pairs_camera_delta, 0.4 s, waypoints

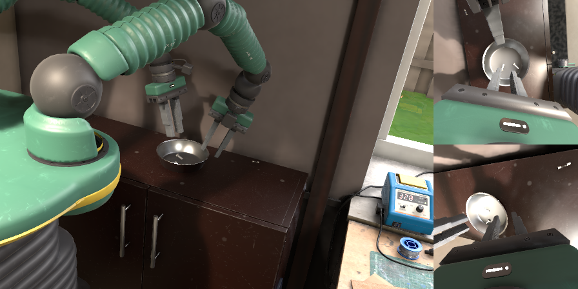R -14 12 1264, -45 77 46, 88 47 6, 32. L -118 -40 1272, 15 93 34, -64 35 -68, 24. Base. Camera 651, 11 -88 -45

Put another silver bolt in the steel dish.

R: position x=+23 y=-28 z=-62 grip=+23 | L: position x=-36 y=-29 z=-50 rotation rx=+0.1 ry=+0.0 rz=+0.1 grip=+26
